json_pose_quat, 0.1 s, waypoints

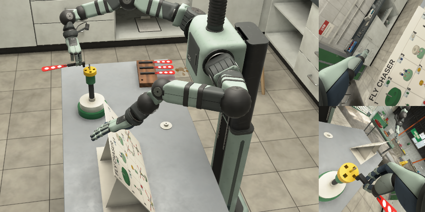R 579 -267 282, 0 1 -100, -12 99 1, 8, tips 13 26 104, 20 46 106, 5 47 105, -8 36 47. L 470 313 320, 1 0 -100, -96 27 0, 25, tips 47 -87 62, 23 -120 82, 3 -129 85, -15 -122 82. Base. Camera 590 1368 1292, -19 -77 -61, -98 21 4
{"right": {"position": [0.579, -0.267, 0.282], "rotation": [0.002, 0.062, -0.998, -0.004], "gripper": 0.008, "thumb": [0.013, 0.026, 0.104], "index": [0.020, 0.046, 0.106], "middle": [0.005, 0.047, 0.105], "ring": [-0.008, 0.036, 0.047]}, "left": {"position": [0.470, 0.313, 0.320], "rotation": [0.004, -0.605, 0.796, 0.000], "gripper": 0.025, "thumb": [0.047, -0.087, 0.062], "index": [0.023, -0.120, 0.082], "middle": [0.003, -0.129, 0.085], "ring": [-0.015, -0.122, 0.082]}, "base": [0.000, 0.000, 0.000]}

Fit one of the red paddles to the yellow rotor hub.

{"right": {"position": [0.578, -0.266, 0.278], "rotation": [0.002, 0.067, -0.998, 0.000], "gripper": 0.000, "thumb": [0.014, 0.039, 0.101], "index": [0.019, 0.040, 0.103], "middle": [0.005, 0.042, 0.103], "ring": [-0.008, 0.035, 0.047]}, "left": {"thumb": [0.048, -0.087, 0.062], "ring": [-0.015, -0.121, 0.082]}}
